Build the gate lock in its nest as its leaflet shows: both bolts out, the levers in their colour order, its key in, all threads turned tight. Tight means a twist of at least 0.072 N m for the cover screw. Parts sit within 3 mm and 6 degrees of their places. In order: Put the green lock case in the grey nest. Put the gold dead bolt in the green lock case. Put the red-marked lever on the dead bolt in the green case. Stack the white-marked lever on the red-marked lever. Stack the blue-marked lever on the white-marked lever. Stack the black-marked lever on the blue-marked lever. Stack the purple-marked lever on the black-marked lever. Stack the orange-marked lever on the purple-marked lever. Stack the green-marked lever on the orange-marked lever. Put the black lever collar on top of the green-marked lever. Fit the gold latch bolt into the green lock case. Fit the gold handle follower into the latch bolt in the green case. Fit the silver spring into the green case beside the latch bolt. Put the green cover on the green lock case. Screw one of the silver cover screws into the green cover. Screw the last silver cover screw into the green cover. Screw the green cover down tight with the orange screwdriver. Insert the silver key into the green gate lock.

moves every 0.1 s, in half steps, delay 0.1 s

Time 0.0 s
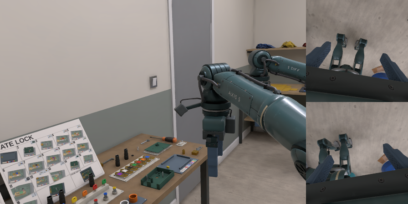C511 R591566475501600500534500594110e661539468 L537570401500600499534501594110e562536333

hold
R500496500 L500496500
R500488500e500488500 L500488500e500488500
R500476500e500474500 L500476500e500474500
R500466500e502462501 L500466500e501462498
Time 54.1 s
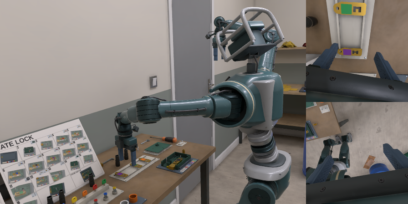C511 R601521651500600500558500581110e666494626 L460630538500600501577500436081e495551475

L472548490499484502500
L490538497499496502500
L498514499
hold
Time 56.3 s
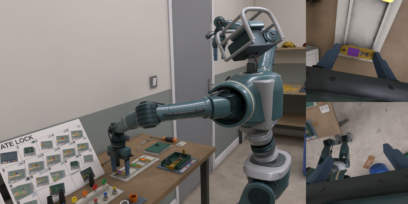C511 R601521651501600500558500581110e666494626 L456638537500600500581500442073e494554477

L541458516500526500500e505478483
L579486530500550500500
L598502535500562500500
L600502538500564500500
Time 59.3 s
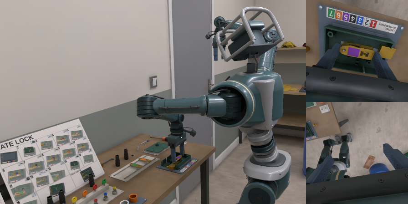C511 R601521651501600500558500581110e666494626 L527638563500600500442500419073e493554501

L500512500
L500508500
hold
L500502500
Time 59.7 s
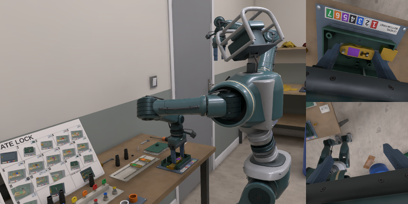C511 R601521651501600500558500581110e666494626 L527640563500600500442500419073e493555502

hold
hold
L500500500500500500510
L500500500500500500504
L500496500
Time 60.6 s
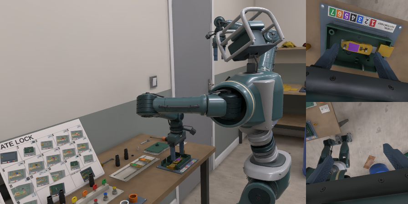C511 R601521651500600500558500581110e666494626 L524634563500600500450500413077e493551500

L413480524500410500500
L398488526498396499500e500498494
L395494527500392500500e500500500
L393494529500390500500e501504513
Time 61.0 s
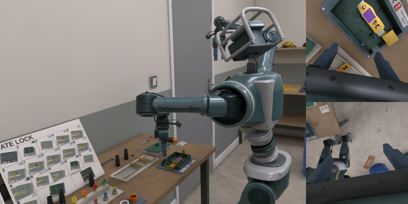C511 R601521651501600500558500581110e666494626 L504630569500600500520500402081e493550498

L393494529500388500500e502504517
L401500527500396500500e503506528
L433528517500430500500
L464548509499464502500
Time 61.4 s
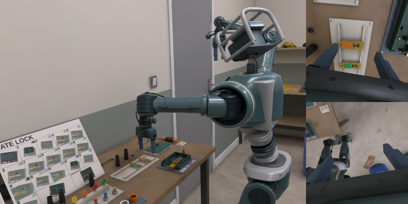C511 R601521651500600500558500581110e666494625 L484632574501600500578499438081e493553503

L487540503499488502500
hold
L500502500
hold
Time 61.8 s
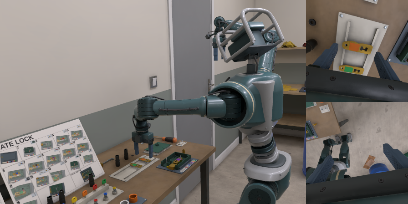C511 R601521651501600500558500581110e666494625 L483637574500600500582500442081e494556504

hold
hold
L500518500
L500536500502500501500
L500534500
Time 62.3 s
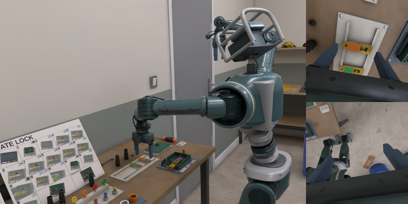C511 R601521651501600500558500581110e666494625 L483639574500600500582500442081e494558505

L500518500
hold
hold
hold
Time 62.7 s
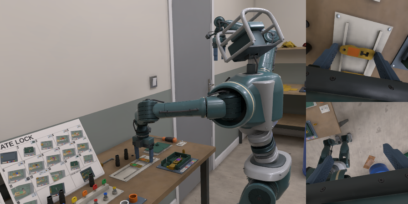C511 R601521651501600500558500581110e666494625 L483643574500600500582500442081e494559505

L500500500500500500488
hold
hold
hold
L500490500
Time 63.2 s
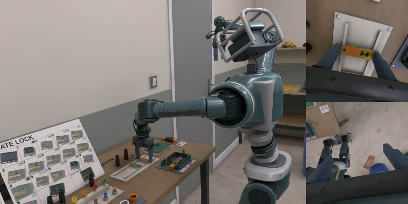C511 R601521651501600500558500581110e666494625 L483643574500600500582500442073e494559505

L500474500
L499454502
L500438500e496466491
L520444495500520500500e498466485
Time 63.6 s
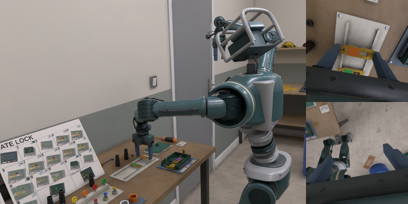C511 R601521651501600500558500581110e666494626 L483636574500600501582500442073e493555503

L558472487500558500500e498478479
L585498478498586499500e498488477
L592504475498594499500e498494483
L591502477500596500500e499492487
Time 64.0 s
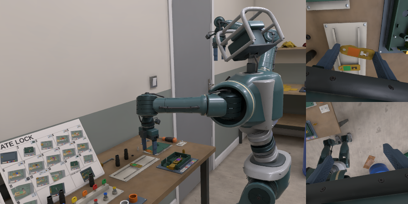C511 R601521651501600500558500581110e666494626 L496631571500600500549500413073e493551499

L591502477500594500500
L594504476500594500500
L591504477500594500500
L580512481500584500500e501498513
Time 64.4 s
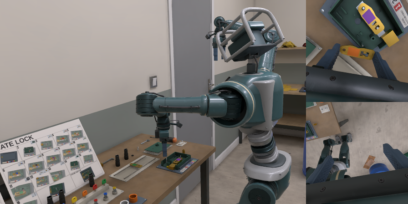C511 R601521651501600500558500581110e666494626 L515632566500600500481500402073e493551498

L564524485498566499500
L540524490498542499500
L520514495
L504504499
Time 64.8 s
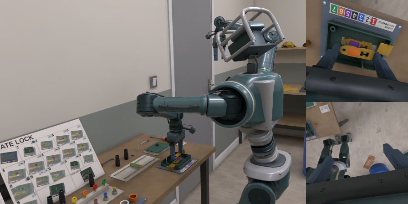C511 R601521651501600500558500581110e666494626 L527636563500600500442500418073e493552502

hold
hold
L498504499
L498508499501500498500
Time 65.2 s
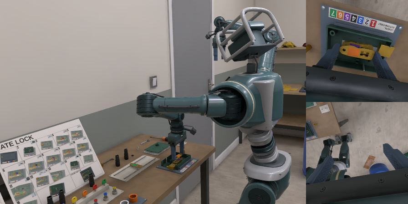C511 R601521651501600500558500581110e666494626 L527636563500600500442500418073e493552502

L498510499
L498510499
L500508500
hold
